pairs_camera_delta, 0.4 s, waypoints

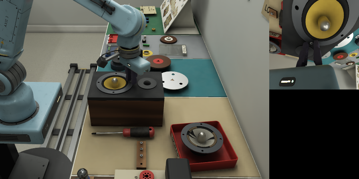R -16 -39 881, 1 80 60, -64 -45 62, 15. Base. Camera 641, -1 -80 -60

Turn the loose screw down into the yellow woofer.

position x=-2 y=+3 z=-4 rotation rx=-0.7 ry=-38.6 rz=-28.8 | base forward=+0 left=+0 turn_left=+0.0
